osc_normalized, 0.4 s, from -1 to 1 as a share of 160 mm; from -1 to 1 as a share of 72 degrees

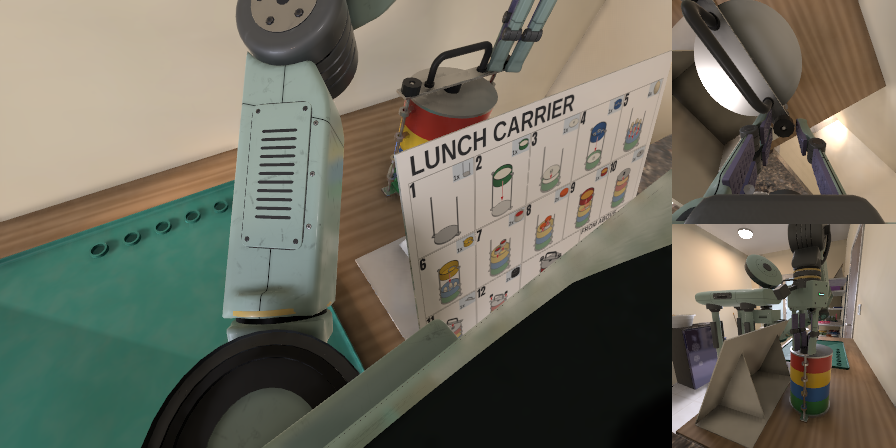R 463 -498 232, 0 0 -100, 78 -63 0, 31. Base. Head -33 55. Camera 217 -39 436, 48 -31 -82, -54 -84 0

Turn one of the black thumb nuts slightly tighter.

[-0.015, 0.018, 0.207, -0.030, -0.011, 0.012, 0.49, 0.000, 0.000, 0.000, 0.000, 0.000]
